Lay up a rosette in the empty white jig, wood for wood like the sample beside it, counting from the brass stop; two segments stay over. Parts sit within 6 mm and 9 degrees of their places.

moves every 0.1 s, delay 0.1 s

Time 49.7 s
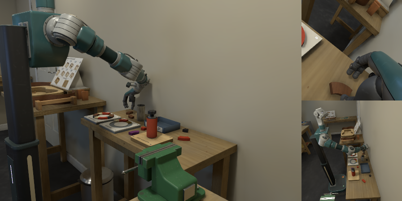C513 R466599636497600503430495571041t515519624i524574626m506575626r490540566l478539560e475529542

hold
hold
R498504500t500503500i500497500m500497500
R499508499m500498500
R499512499t501507499i499495499m500496499r500500498l501501498
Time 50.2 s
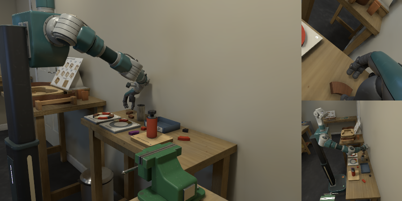C513 R466600636497600504430495572040t515519624i524574626m506574625r490540566l478539560e474530542

R499514499t500501500i500499500m500499500r500499500l501500500
R498511500t500504499i500497499m500497499r500500499l500500499
R498506500t499499500i500501500m500500501r500500501l500500501
hold
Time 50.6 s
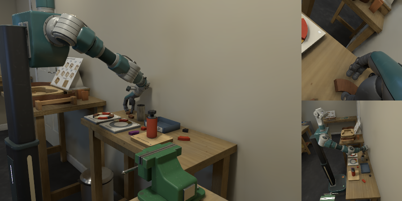C513 R466605636497600503430495571032t515524624i524570625m506571625r490540565l479539559e471532544

Rt500498501
hold
Rt500504500i500496500m500494499
Rt500505500
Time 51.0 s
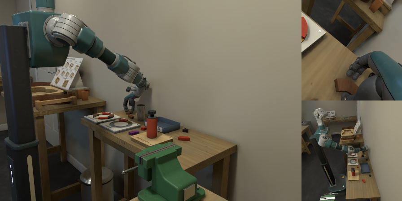C513 R466606636497600504430495572033t515523624i524571625m506571626r490540566l479539560e471532544

Rt500505500i500496500m500494499
Rt500504500i500496500m500495500
Rt500504500i500496500m500495500
Rt500499500i500496500m500501500
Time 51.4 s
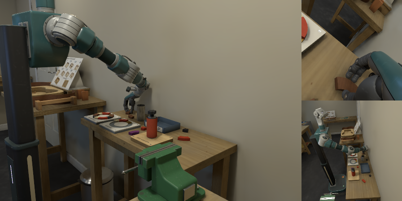C513 R466606636497600504430495572022t515528624i524565625m506564625r490540566l479539560e471532544

Rt500499500i500496500m500501500
Ri500498500
Rt500507499i500500499m500496499
R498500499t501512497i499498499m500494498r500500497l500500498
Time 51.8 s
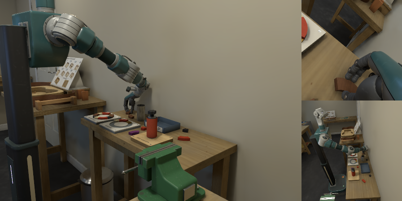C513 R466605636497600504430495572021t515527625i524563625m506564625r490540566l479539560e471532544

Rt501514497i499496499m500493498l501500497
Rt501512497i499495499r500500497
Rt501511497r500500497l501501497
Rr500500497
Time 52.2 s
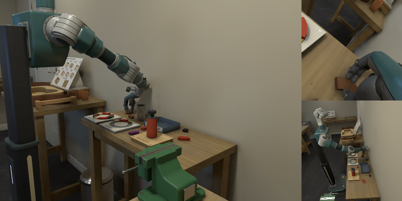C513 R466605636497600504430495572019t515529624i523563625m507563625r490540563l479539557e471532544

Rr500500497l500500498
Rr500500497l500500498
hold
R499498500r500501497l500501498
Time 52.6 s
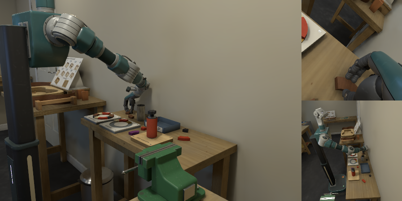C513 R466606636497600504430495572019t515529624i523563625m507563625r490540559l479540554e471532544

R499496500
R498490499
R498483498t500509498r500501499l500501499
R498478495504498498500m499493497e518493485
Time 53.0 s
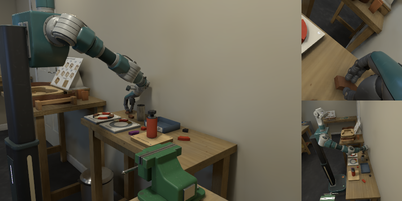C513 R466603636497600504430495572014t516533623i523560625m507563626r490541557l478541552e472531543

R496476489510497496500e527496470
R492479477516495494500t500508498i500497499m499492496r499502499e531502452
R488482465521493492500e530507438
R484485453520489492500e526504434
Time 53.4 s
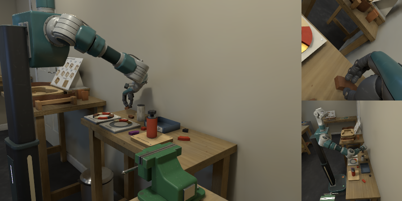C513 R464593629505597524425488565014t515532624i523560624m506563625r490543556l478542551e485531524

R480488441512486493500
R478492434504484494500
R477496431498483494500
R478500432493483496500
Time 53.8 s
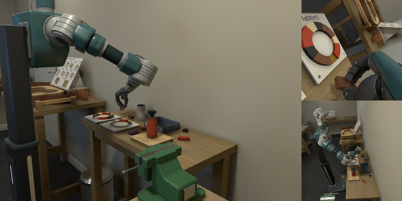C513 R456589603508593535412490547014t515532624i523560624m506563625r490543556l478542551e493529500

R480503436489484499500
R482508444484486502500e505490483
R486512455479488505500
R490513469479491506500
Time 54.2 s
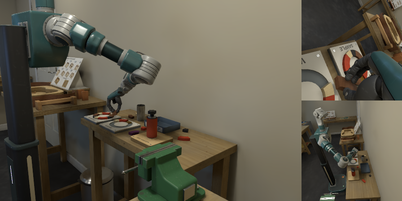C513 R450591581503598521405496532014t515532624i523560624m506563625r490543556l478542551e494526491

R493515482484494505500
R495514491490496503500
R497509496
R499504499498500500500
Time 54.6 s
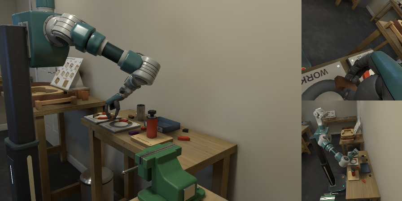C513 R447598574496600502403496525014t515532624i523560624m506563625r490543556l478542551e494527495

R499501499499500500500
hold
hold
hold
R500500500502501504500
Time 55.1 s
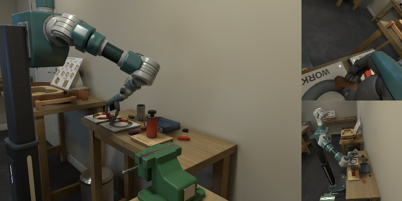C513 R447598573496600501403496525014t515532624i523560624m506563625r490543556l478542551e493527496

R501500500503501509500
R501501499504501512500
R501501499504501512500
R501501499504502512500
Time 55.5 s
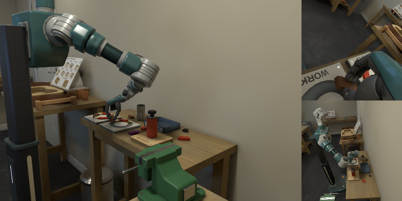C513 R448598573483598505405482525014t515532624i523560624m506563625r490543556l478542551e492530492

R501501499504502511500
R500505499t500508498m500491496
R499509499501500502500
R498509501
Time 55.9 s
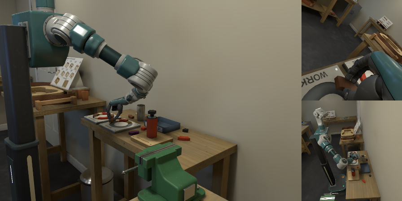C513 R448599573472595510408470526014t515532624i523560624m506563625r490543556l478542551e490532490

R498507500
R499504501500503500500
R499502502500505500500
R499502501500504499500
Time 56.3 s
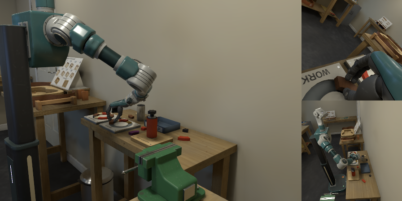C513 R448602573471595511409469527014t515532624i523559624m506563625r490543556l478542551e489534490

R499502501500502499500
hold
hold
R498500499
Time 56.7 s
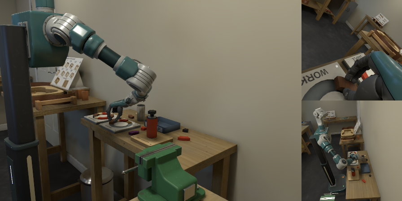C513 R448602574472595512410469530014t515532624i523559624m506563625r490543556l478542551e489534489

R498498499e503496500
R498494499
R499491500
R499491500i500499500
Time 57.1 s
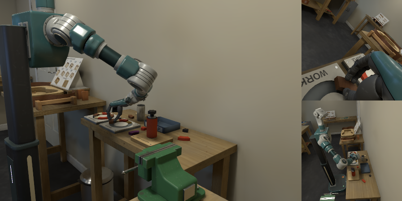C513 R448600574472595512410470530014t515532624i523559624m506562625r490543556l478542551e490533489

R498494500
hold
R499499500
hold
R499499500
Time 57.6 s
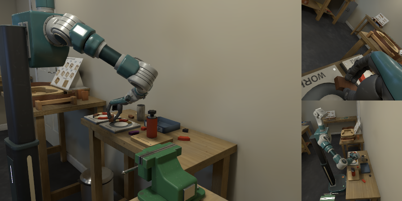C513 R448598574472595512410470530014t515532624i523559624m506563625r490543556l478542551e491532489

hold
R500499498500498500500
R501500497500497500500
R500504497
R499509499500499500500
